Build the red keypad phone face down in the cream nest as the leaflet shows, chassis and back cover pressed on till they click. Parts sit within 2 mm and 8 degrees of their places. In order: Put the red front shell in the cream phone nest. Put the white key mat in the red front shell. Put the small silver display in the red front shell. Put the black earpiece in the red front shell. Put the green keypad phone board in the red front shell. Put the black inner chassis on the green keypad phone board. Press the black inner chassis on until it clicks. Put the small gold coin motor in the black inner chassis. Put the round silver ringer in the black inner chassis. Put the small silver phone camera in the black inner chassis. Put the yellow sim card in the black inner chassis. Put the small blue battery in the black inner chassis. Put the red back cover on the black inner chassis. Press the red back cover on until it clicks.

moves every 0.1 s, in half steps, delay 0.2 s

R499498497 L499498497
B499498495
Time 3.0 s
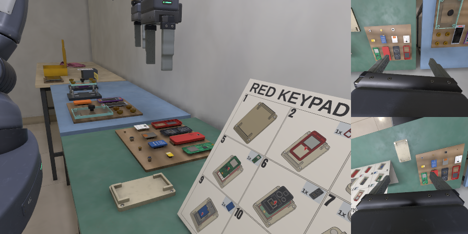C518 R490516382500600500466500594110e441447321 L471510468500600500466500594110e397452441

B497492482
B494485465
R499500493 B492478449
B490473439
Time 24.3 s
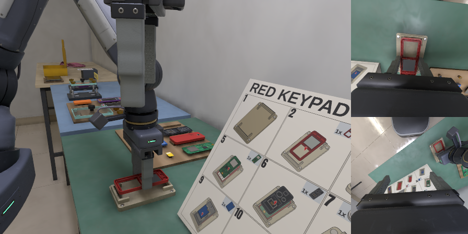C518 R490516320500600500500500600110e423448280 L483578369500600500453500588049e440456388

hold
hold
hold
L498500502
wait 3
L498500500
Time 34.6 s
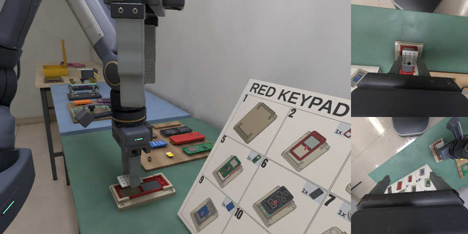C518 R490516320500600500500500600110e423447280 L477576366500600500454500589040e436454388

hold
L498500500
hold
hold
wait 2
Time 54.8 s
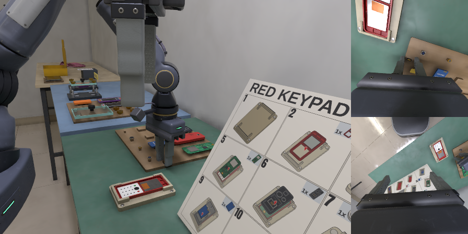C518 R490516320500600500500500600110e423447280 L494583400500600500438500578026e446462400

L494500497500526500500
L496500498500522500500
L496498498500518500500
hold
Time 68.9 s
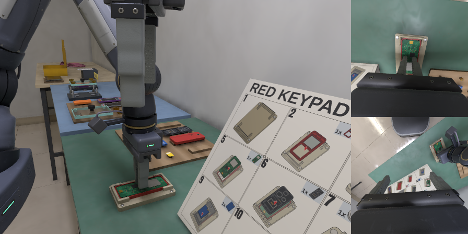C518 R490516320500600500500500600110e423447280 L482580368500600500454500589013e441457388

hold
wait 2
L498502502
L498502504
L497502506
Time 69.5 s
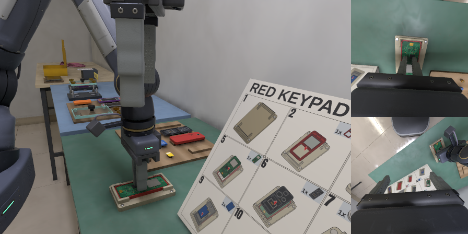C518 R490516320500600500500500600110e423447280 L482581368500600500454500589013e442457387

L497500506
hold
L496500500
L495502494
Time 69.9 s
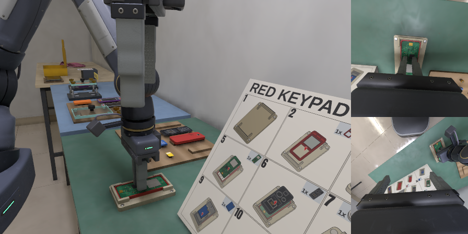C518 R490517320500600500500500600110e423447280 L482581369500600500454500589013e442457388

L497502492
L501502492
L505502494
L506502497
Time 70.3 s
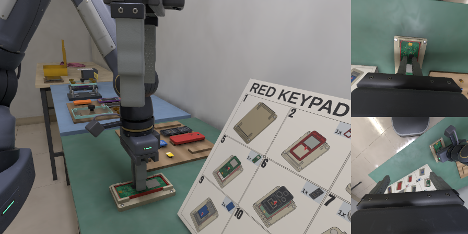C518 R490516320500600500500500600110e423447280 L481581368500600500454500589014e442457387

L506502501
L504502504
L498502504
L494502503
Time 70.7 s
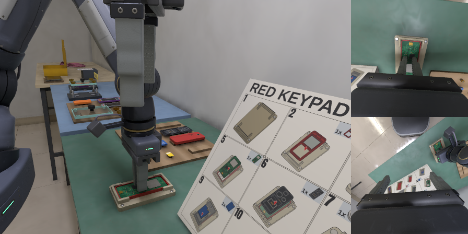C518 R490516320500600500500500600110e423447280 L482581368500600500454500589013e442457387

L494502501
L496500498
L498494498
L498488498500500500536
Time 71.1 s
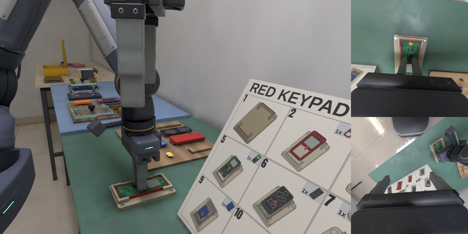C518 R490516320500600500500500600110e423447280 L482581369500600500454500589013e442457387

L498488498
hold
hold
hold
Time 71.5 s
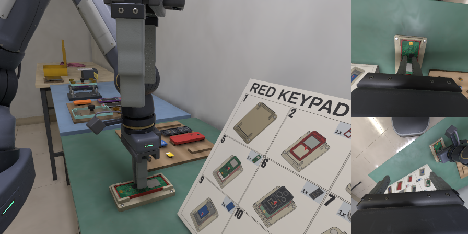C518 R490516320500600500500500600110e423447280 L482580368500600500454500589013e441456388

hold
hold
hold
hold
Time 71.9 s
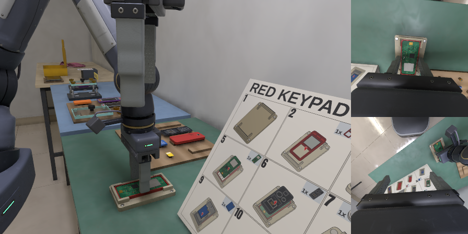C518 R490516320500600500500500600110e423447280 L482579368500600500454500589049e441456388

hold
L500482502
L501468506
L504466524
L508476547500500500513
L515486578
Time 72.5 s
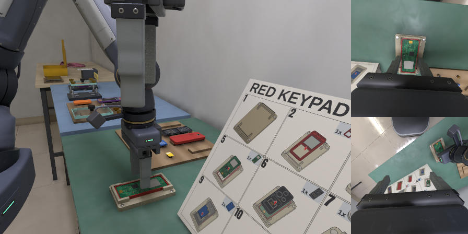C518 R490516320500600500500500600110e423447280 L482576369500600500454500589049e438455389

L523494600
L526498615
L526500619
L528500623
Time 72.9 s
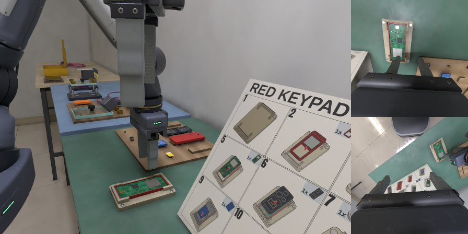C518 R490516320500600500500500600110e423447280 L485573384500600500454500589050e436455397

L528498621
L526498617
L528498621
L528500621
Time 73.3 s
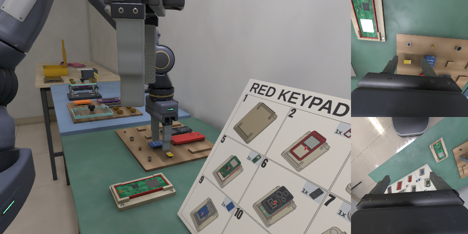C518 R490516320500600500500500600110e423447280 L492573410500600499454501589062e436458408

L528498619
L525498611
L522498596
L517500578
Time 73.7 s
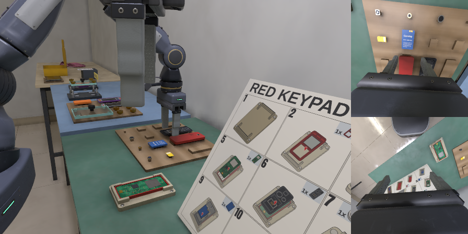C518 R490516320500600500500500600110e423447280 L498573436500600499454501589062e440465417

L511504555
L505510531
L503516512
hold
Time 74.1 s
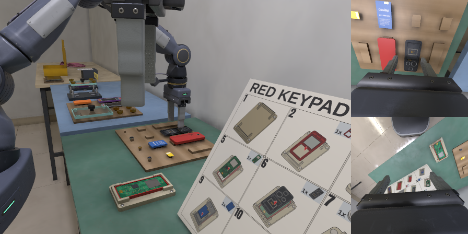C518 R490516320500600500500500600110e423447280 L502574453500600499454501589062e443472423

hold
L498498498
hold
hold
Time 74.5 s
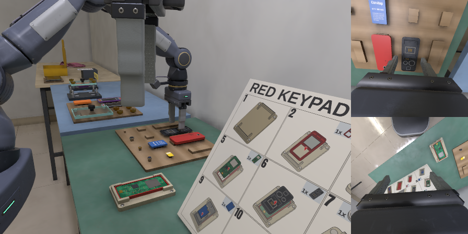C518 R490516320500600500500500600110e423447280 L502576455500600500454500589062e444474424

L498506500
L498514500
L498518498
L498518498
L500514498
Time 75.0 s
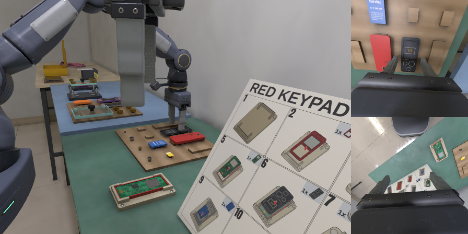C518 R490516320500600500500500600110e423447280 L503578455500600500454500589062e445475425

L500510500
hold
hold
L498498498500500500485
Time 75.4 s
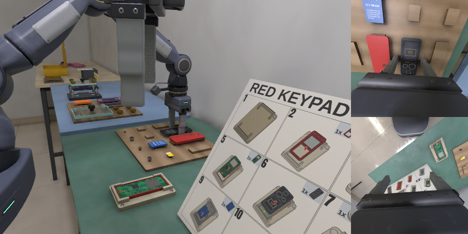C518 R490516320500600500500500600110e423447280 L503581455500600500454500589062e446476425

hold
hold
hold
hold
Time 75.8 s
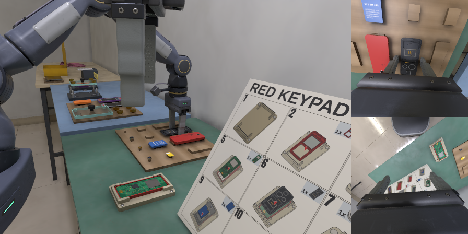C518 R490516320500600500500500600110e423447280 L503582455500600500454500589052e446477425

hold
L496480498
L497462492
L492456473
L488462451
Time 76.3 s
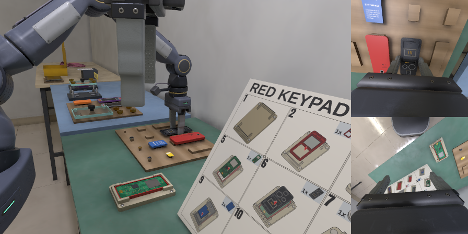C518 R490516320500600500500500600110e423447280 L503580455500600500454500589049e446476425

L481476422
L477490400
L474498383
L472498377
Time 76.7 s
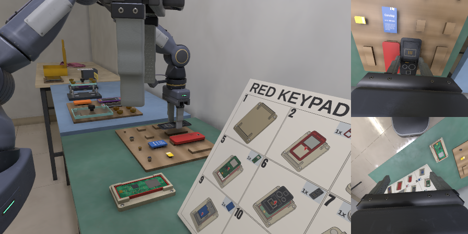C518 R490516320500600500500500600110e423447280 L500573446500600500454500589049e442468420

L471498375e485470463
L469498373e487474461
L469498373e492478457
L471498373
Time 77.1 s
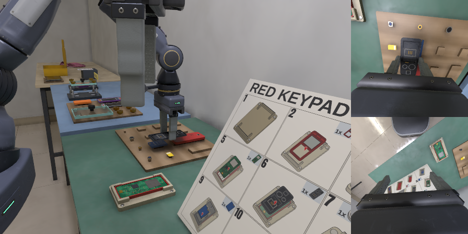C518 R490516320500600500500500600110e423447280 L495573420500600500454500589049e438461411

L471498375
L470500379
L472500387
L476500402
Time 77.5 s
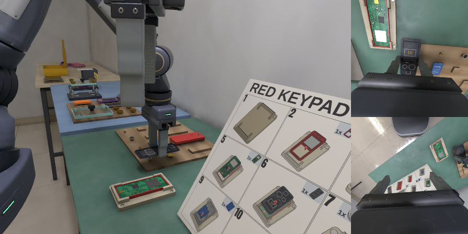C518 R490516320500600500500500600110e423447280 L489573394500600500454500589049e436456401

L482506426
L487516447
L491522469
L497522490
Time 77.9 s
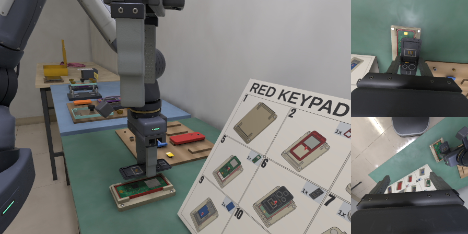C518 R490516320500600500500500600110e423447280 L484574373500600500454500589049e437455392

L498514500
hold
L498498500
hold
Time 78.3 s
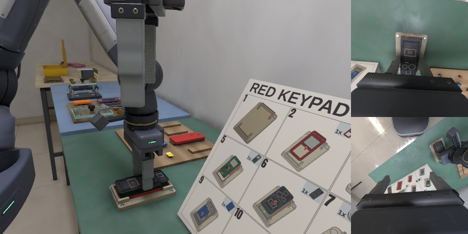C518 R490516320500600500500500600110e423447280 L483578369500600500454500589049e441456388

hold
L498502500
L498506500
L498510500
L498510500
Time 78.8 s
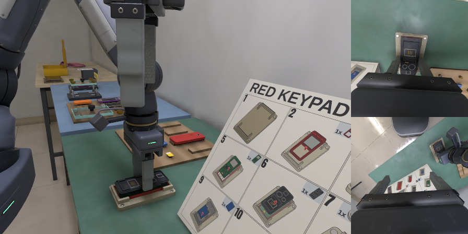C518 R490516320500600500500500600110e423447280 L483579369500600500454500589049e441456389

L498508500
L498506500
hold
hold
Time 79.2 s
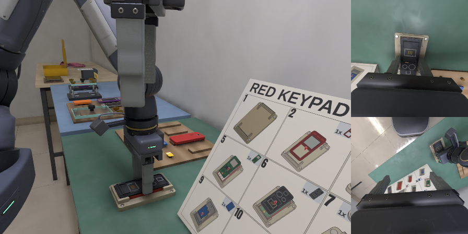C518 R490516320500600500500500600110e423447280 L483581369500600500454500589049e442457388

L498500500500500500505
hold
hold
hold
hold
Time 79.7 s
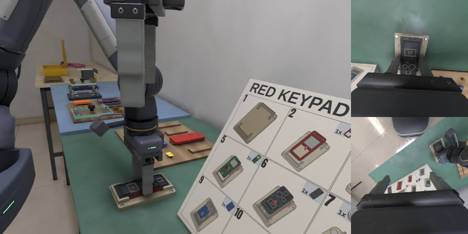C518 R490516320500600500500500600110e423447280 L483581369500600500454500589054e443458388

L498490500
L498482500
L498484498
L498490498
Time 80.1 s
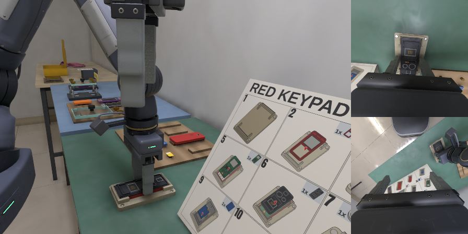C518 R490516320500600500500500600110e423447280 L483580369500600500454500589054e442457388

hold
hold
L498498500500500500476
hold
hold
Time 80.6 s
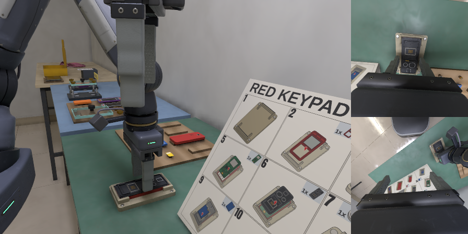C518 R490516320500600500500500600110e423447280 L483578369500600500454500589054e441456388

hold
hold
hold
hold
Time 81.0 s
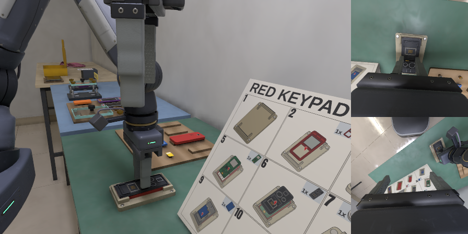C518 R490516320500600500500500600110e423447280 L483578369500600500454500589030e441456388

L498502500
L498504500
L498506500
L500506500
L500506500
L498510500
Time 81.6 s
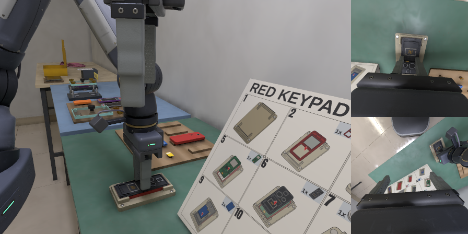C518 R490516320500600500500500600110e423447280 L483579369500600500454500589030e441457388

L498514500
L498516500
hold
hold
L498520500
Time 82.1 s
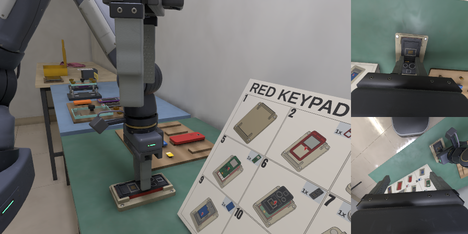C518 R490517320500600500500500600110e423447280 L483579369500600500454500589030e442457388

L498522500
L498524500
L498526500
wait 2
L498510500
L498494500
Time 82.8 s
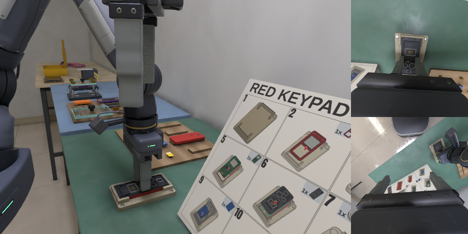C518 R490516320500600500500500600110e423447280 L483580369500600500454500589030e442457388

L498478502
L497464506
L494464526
L490472549500500500492
